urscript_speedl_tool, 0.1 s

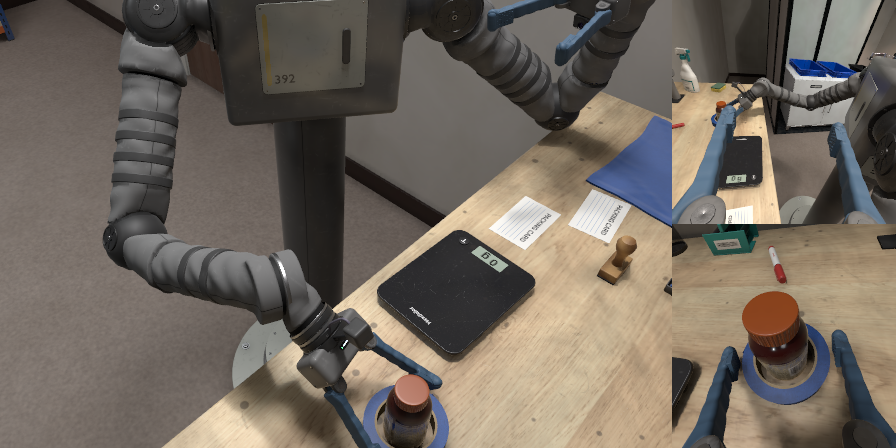R 96 709 356, 68 60 -42, -53 0 -85, 124. L 286 395 807, -83 19 -52, -52 4 85, 124. Camera 737, 0 70 72, 100 0 0

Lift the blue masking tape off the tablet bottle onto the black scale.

speedl(in_tool([0.003, 0.000, -0.002, -0.02, 0.02, -0.02]), a=5) # right
rq_move(82) # right
speedl(in_tool([0.000, 0.000, 0.000, 0.00, 0.00, 0.00]), a=5) # left
rq_move(0) # left
